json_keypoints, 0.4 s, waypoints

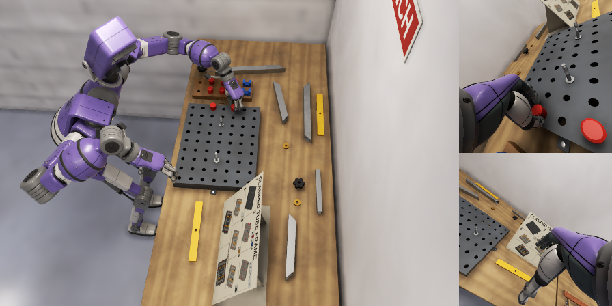R 346 -381 367, 0 0 -100, 100 0 0, 96, tips 15 -12 123, 21 106 124, 4 106 125, -13 107 122. L 550 197 68, -1 0 -100, -70 71 1, 26, tips 14 -26 125, 24 -66 125, 7 -67 125, -10 -43 56. Base. Camera 683 -1081 1529, -7 56 -82, 100 9 -2
{"right": {"points": [346.9, -381.3, 486.7, 288.5, -381.5, 366.9, 404.5, -381.3, 366.5], "thumb": [14.9, -12.0, 123.1], "index": [21.1, 105.7, 124.2], "middle": [4.0, 106.3, 125.3], "ring": [-12.5, 106.7, 121.6]}, "left": {"points": [550.5, 196.4, 188.0, 533.7, 212.9, 68.1, 565.9, 180.4, 67.8], "thumb": [14.4, -26.0, 124.6], "index": [24.5, -66.3, 125.2], "middle": [6.6, -67.2, 125.2], "ring": [-9.9, -43.2, 55.6]}, "base": [0.0, 0.0, 0.000]}

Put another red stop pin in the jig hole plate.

{"right": {"points": [346.6, -381.3, 486.8, 288.3, -381.5, 367.0, 404.3, -381.3, 366.6]}, "left": {"points": [525.9, 219.4, 228.3, 501.3, 243.8, 108.5, 549.2, 195.4, 108.2], "thumb": [14.4, -14.7, 124.6], "index": [23.5, -78.4, 125.3], "middle": [6.6, -79.1, 125.3], "ring": [-9.9, -40.6, 62.4]}, "base": [0.0, -0.1, 0.000]}
